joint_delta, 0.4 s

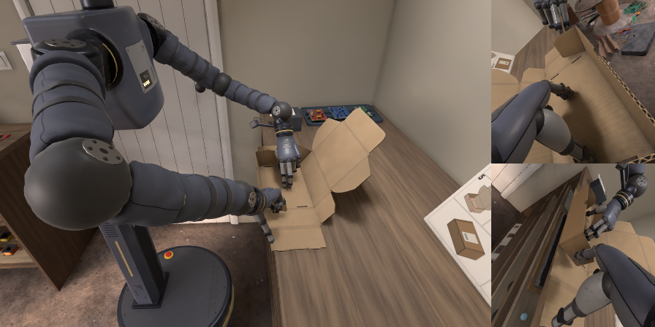R joints 77 64 -122 112 52 -7 -19, 439 -211 904, 40 1 -92, 15 99 7, 96, tips 15 -12 123, 23 105 125, 6 106 125, -10 40 66, -21 39 60. L joints 43 27 -64 81 78 -55 -49, 497 36 874, 2 -3 -100, -8 100 -4, 96, tips 15 13 123, 24 -106 124, 6 -106 125, -10 -40 66, -21 -39 60. Torso joints 821. Base. Camera 398 -736 1439, -3 83 -55, 100 0 -5

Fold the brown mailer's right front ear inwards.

R653384349456917505320500i501501500m499501500r500500500l500500500 L504488479465509510488493t500488503i500500500m496495500r500500500l500500500 T499 B500500500
